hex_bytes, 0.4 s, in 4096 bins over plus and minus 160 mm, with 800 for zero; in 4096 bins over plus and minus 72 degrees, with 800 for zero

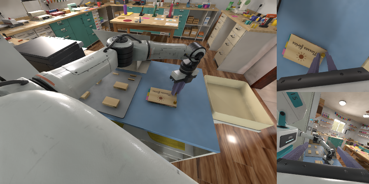R 386 26 92, -82 7 57, 55 -16 82, 128. L 233 442 371, 0 100 0, 94 0 34, 25. Base. Head 34 50. Camera 476, 0 76 65, 100 0 0

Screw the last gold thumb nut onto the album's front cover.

8008008008008008000008028037FB8058066D9EED800800800800800
